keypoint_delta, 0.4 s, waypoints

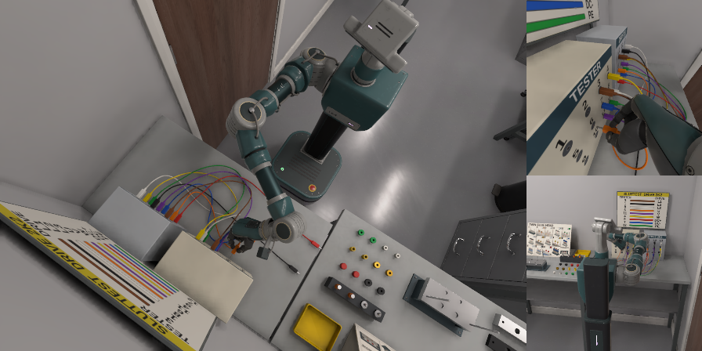R -29 879 34, -27 83 -50, -82 7 57, 0, tips 15 36 124, 16 57 125, 7 45 63, -10 43 56, -22 41 51. Base. Camera 1003, 6 95 29, 100 -6 0

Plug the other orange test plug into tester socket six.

R493499490505500496498501501t505526489i505475488m500500500r500500500l500500500 B500500500
